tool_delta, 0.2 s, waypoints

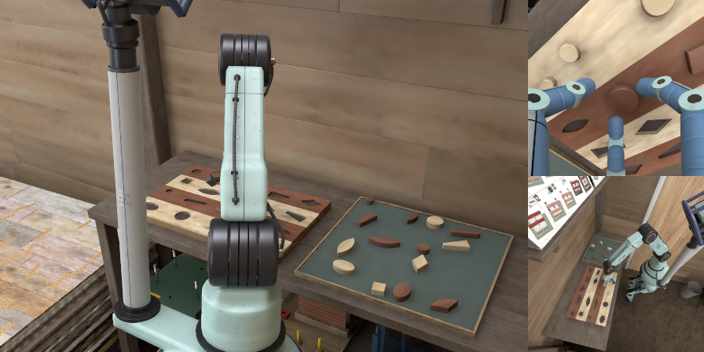R -77 830 1335, -1 100 0, 14 0 99, 49, tips 0 -32 146, 28 16 146, -28 16 146. Base. Camera 904, -1 48 88, 100 3 0

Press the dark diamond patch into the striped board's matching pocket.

R452475500500500497501t500500500i500500500m500500500
